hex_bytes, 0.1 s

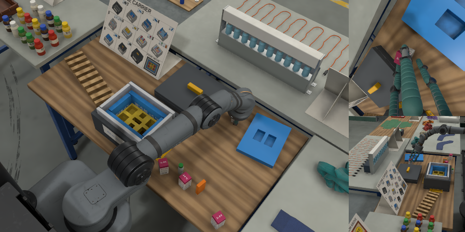R 297 1290 947, 10 90 43, 74 22 -64, 56. Base. Camera 1345, 1 81 59, 100 -2 0

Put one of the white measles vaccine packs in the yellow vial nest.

800800800800800800AF6800800800
